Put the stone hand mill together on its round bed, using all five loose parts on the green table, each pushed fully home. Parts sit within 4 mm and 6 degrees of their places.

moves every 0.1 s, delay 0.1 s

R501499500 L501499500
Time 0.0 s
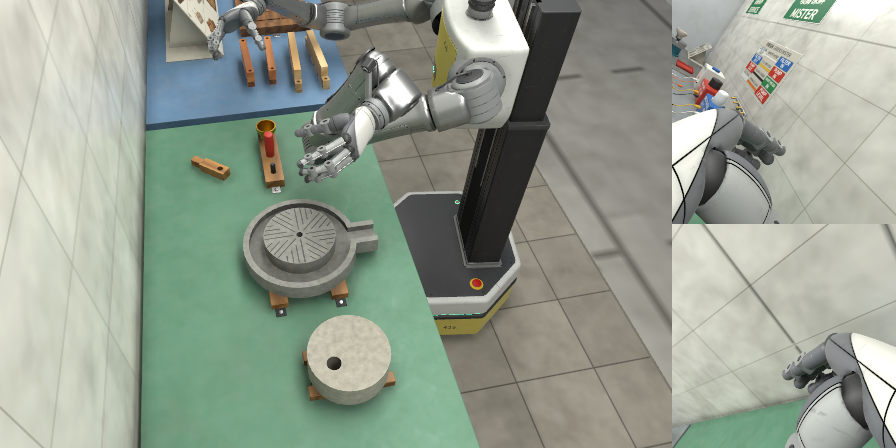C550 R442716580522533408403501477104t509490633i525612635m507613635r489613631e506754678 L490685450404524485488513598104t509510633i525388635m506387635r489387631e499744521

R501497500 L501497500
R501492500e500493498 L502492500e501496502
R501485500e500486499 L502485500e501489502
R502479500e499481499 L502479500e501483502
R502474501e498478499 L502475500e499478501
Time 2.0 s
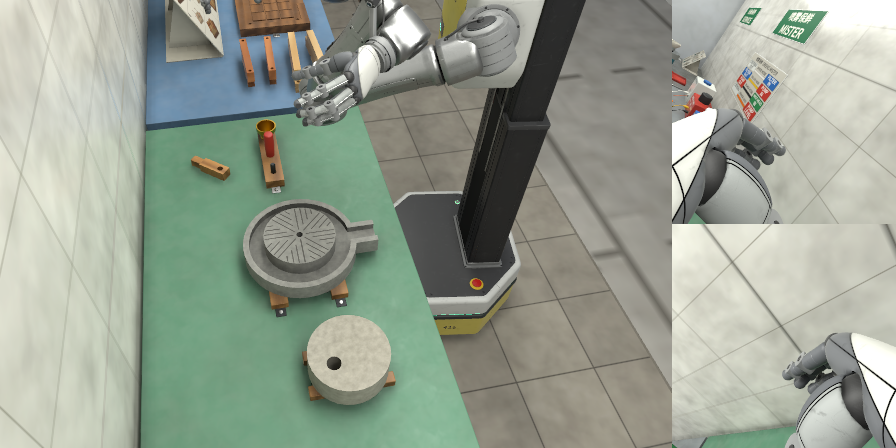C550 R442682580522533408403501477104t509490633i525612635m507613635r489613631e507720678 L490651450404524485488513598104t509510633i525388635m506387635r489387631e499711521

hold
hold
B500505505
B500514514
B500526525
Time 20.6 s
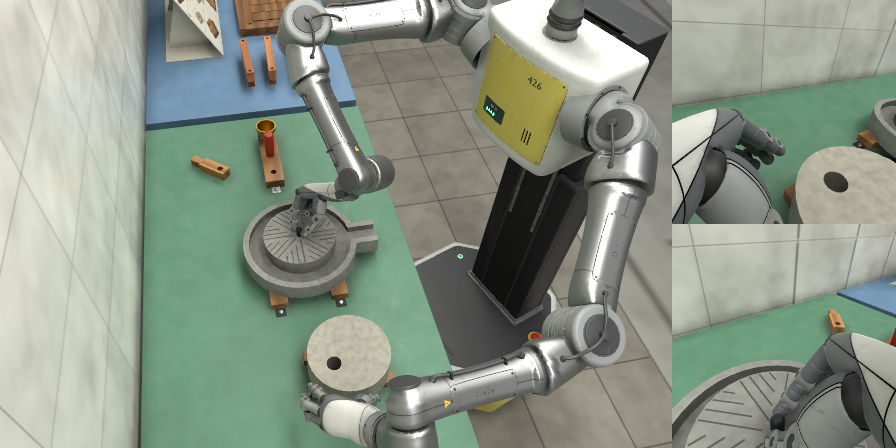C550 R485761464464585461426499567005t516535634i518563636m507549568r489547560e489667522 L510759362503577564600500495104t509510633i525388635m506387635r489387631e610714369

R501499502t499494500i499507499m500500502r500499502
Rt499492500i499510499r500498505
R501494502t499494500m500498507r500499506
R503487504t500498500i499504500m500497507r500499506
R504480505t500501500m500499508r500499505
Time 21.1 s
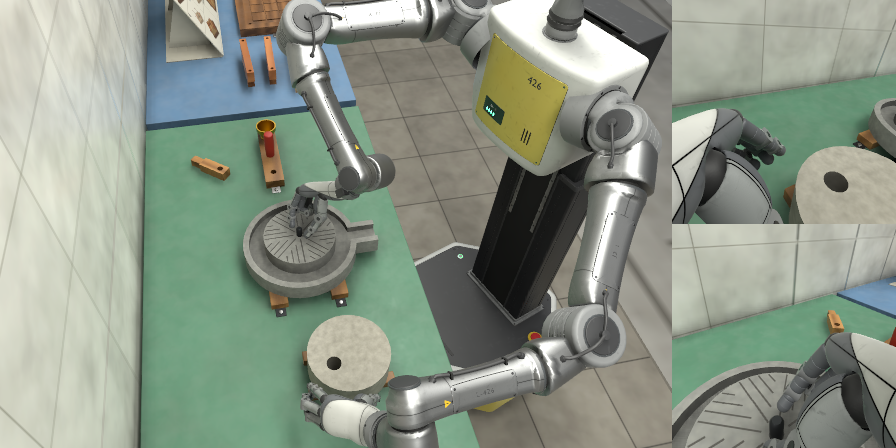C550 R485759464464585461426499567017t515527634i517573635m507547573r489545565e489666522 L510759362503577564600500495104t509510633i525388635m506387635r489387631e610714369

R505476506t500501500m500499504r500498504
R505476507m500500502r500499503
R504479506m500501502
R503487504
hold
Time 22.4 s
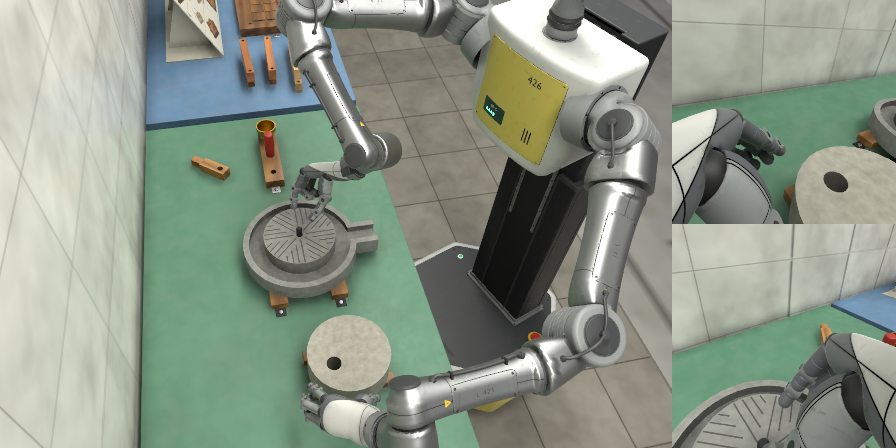C550 R488747467464585461426499567029t513521636i517583638m506547591r489541577e489657526 L510759362503577564600500495104t509510633i525388635m506387635r489387631e610714369

Rt497480496i506517496m501554522r498568536
Rm503528505r502543511
Rm502512500r502518499
Rr501509499
R502498499500499500500
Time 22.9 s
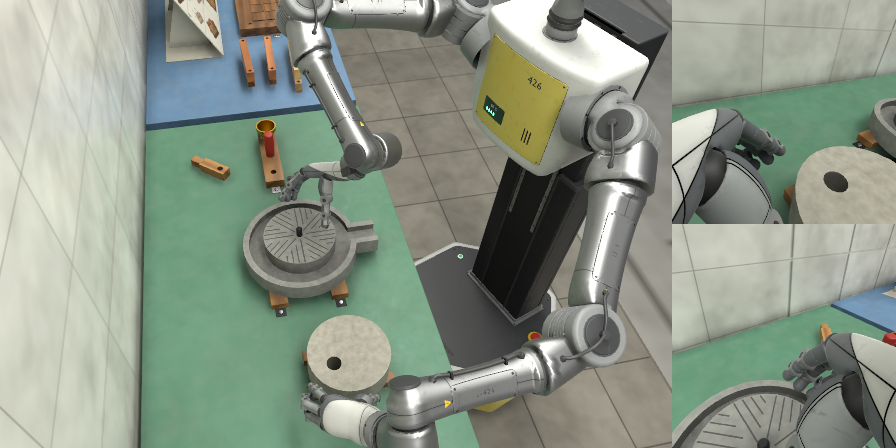C550 R488747467464585461426499567104t509490633i524612634m506610636r489606632e489657526 L510759362503577564600500495104t509510633i525388635m506387635r489387631e610714369

R507496491499497500500
R513495480498494501500
R519498469498491501500
R523503463497490501500
R525505460496489502500
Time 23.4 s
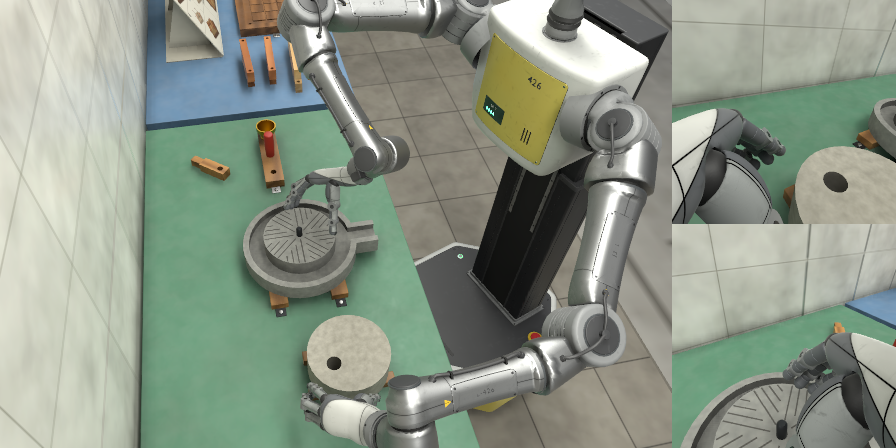C550 R493746458467584457420500560104t509490633i525612634m506613636r489613632e491657520 L510759362503577564600500495104t509510633i525388635m506387635r489387631e610714369

R525506460496488502500e514507468
R525505461497488501500
R525505461497489501500
R525506461496489502500
R524508460496488502500
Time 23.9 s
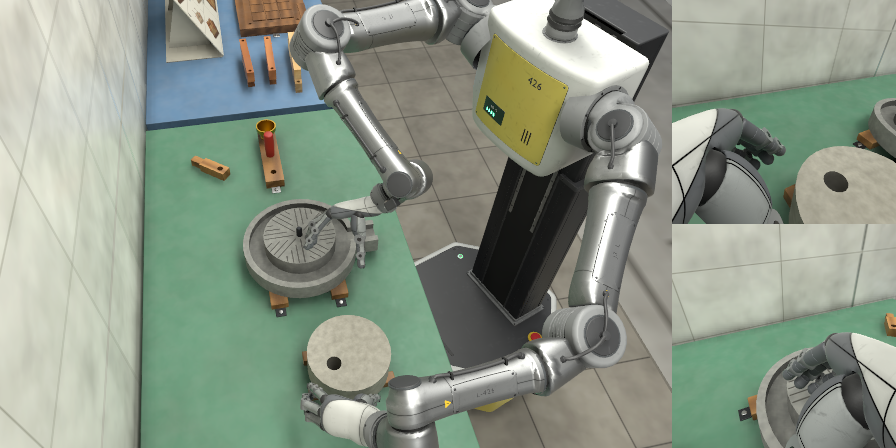C550 R507749434475581446409500542104t509490633i525612634m506613636r489613632e499661502 L510759362503577564600500495104t509510633i525388635m506387635r489387631e610714369

R522510462496489501500
R518513467497491501500
R511518478498495500500
R504518489498498500500
R500510496
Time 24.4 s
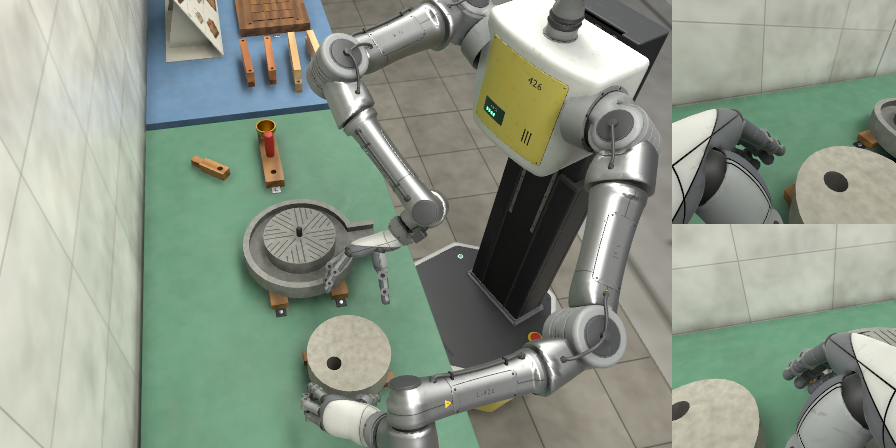C550 R517756415483578439404500527104t509490633i525612634m506613636r489613632e507669490 L510759362503577564600500495104t509510633i525388635m506387635r489387631e610714369

hold
R500499502
hold
R500501501 L501501501
R500507499 L500507503
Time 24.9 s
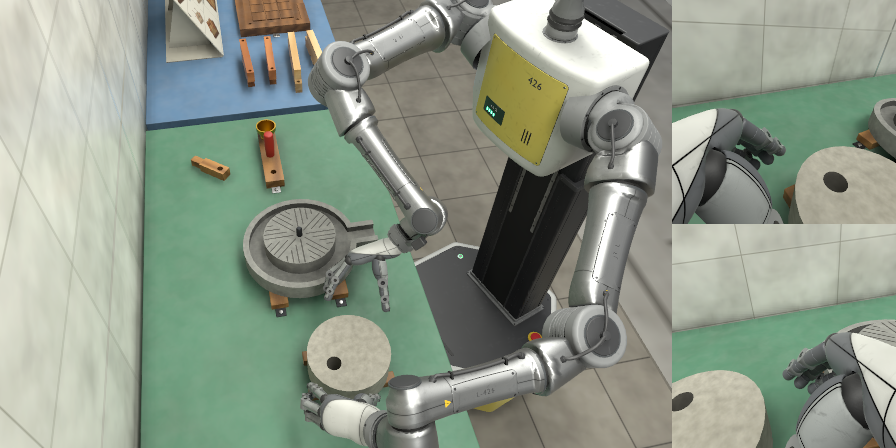C550 R517759414483577438403500526104t509490633i525612634m506613636r489613632e507671489 L510759362503577564600500495104t509510633i525388635m506387635r489387631e610714369

R499513497 L500513505
R499518496 L500517505
R499520495 L501519506
R500518493 L501519508
R499515492 L501516510
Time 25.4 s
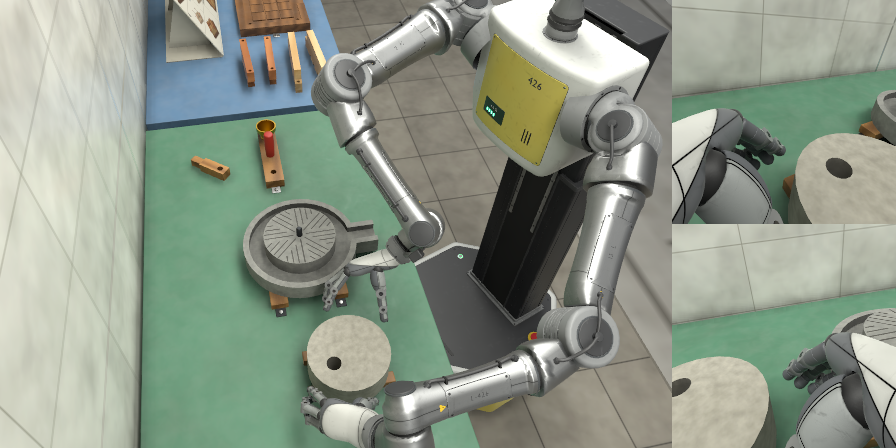C550 R517767411483577438403500526104t509490633i525612634m506613636r489613632e509677487 L509767363503576564600500495104t509510633i525388635m506387635r489387631e609718371

R499508490 L502508512
R499502490 L503502513
R499498492 L502499512
R499498493 L502498511
R499499493 L502498510
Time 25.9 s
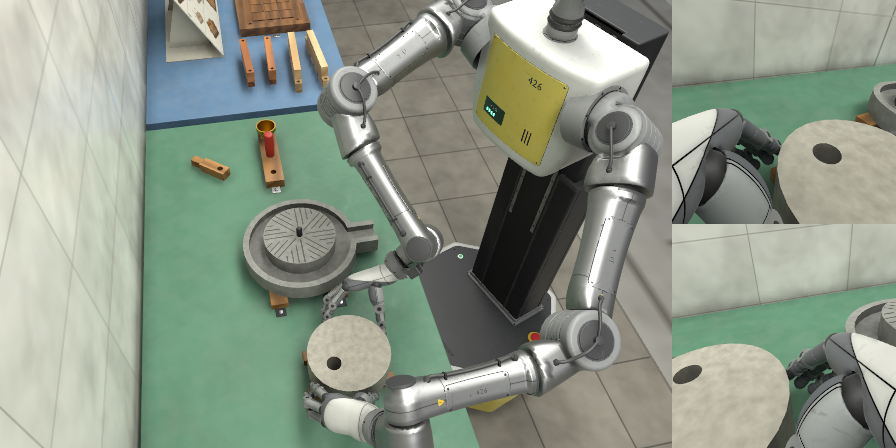C550 R516772405483577438403500526104t509490633i525612634m506613636r489613632e512682485 L510772369503577564600500495104t509510633i525388635m506387635r489387631e612722372

R499499492i500497501 L502499511
R498499491t500502501i501496502 L502499513
R498499490t501505502 L502499515t501495502i502504502
R498498490t501508503 L501500516t501493502i503506502
R499498489t502512504i504491503 L501500517t501490503i506508503e502502501
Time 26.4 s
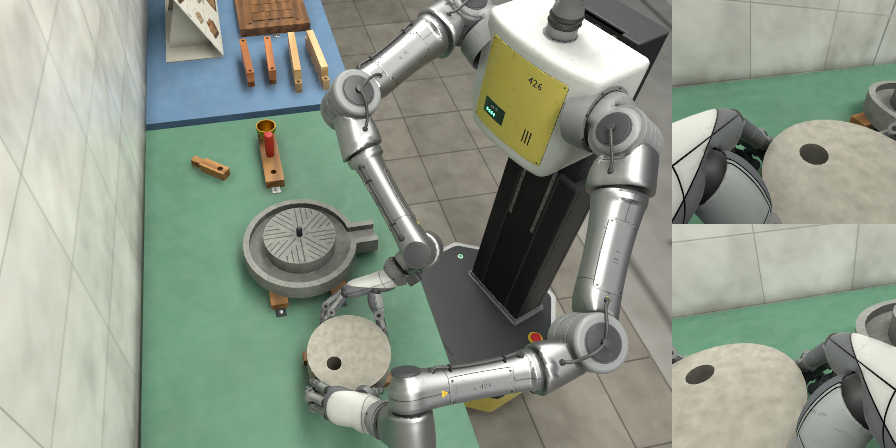C550 R515772402483577439403500526104t508482630i522619632m506613636r489613632e513683483 L511771371503577564600500496104t508517631i520382633m506387635r489387631e615723371

R498498489t502515505i504488504m501499500 L501500518t502488504i507510504e501501501
R498498489t502518506i507486505 L501501518t502485505i509512505
Rt503520507i508484506 Lt502483506i510513505
R498498490t503523507i508482506m502497500 Lt503481506i510515505
R498498490t503525508i509480507m502496501 L500501517t503479506i511517506
